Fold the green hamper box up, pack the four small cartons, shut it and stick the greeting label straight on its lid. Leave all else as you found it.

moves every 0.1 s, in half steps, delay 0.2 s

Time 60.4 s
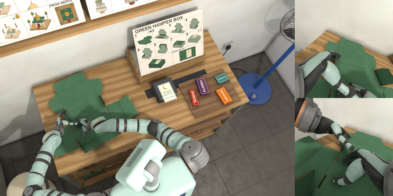C567 R428897366463586464450514585051t513507604i518571605m507571603e531860359 L417886382573544552567466434081t513525594i518397595m504394596e395838273

Rm494503505 L512474470507502492500m497506502
Rm494506505 L513476467511502490500m497507503e491484471
Rm494509506 L517480466513500490500m497508503e495490469
Rm493510505 L519488465513502490500m497509504e499504465
Rm493512505 L521494464511504490500m496510504e506524462
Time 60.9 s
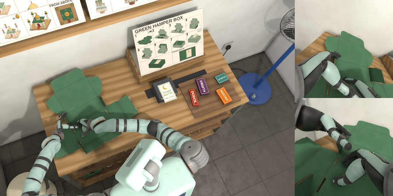C567 R428896365463585464450514585049t513507604i518571605m505566604e531860360 L420880375577535553564467430081t513525594i518397596m505392594e392834266

Rm493513504 L518500463511506490500m495510504e522564448
Rm493513504 L518506463513508490500m494510504e540592439
Rm493514504 L516512464512508492500m494509504e544584448
R504522498m493515503 L515516466508508494500m492508503e539562460
R504506498m493516503 L514520474505508496500e530544470
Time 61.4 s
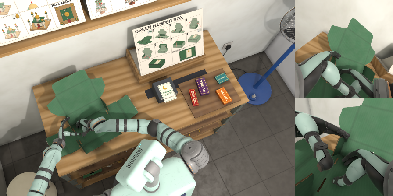C567 R428896365462585464449514585049t513507604i518571605m504567605e531860360 L424877366581523553558474423081t513525594i518397596m509396596e397846253

R504482500 L510520480501508497500m490505502
R509448500m494515501 L508516488
R514416496m498506499e502478523 Lm488500501
R513410499506498499500m504493498 Lm487498500
R505420502517496499500m506489498e492462526 Lm486496499
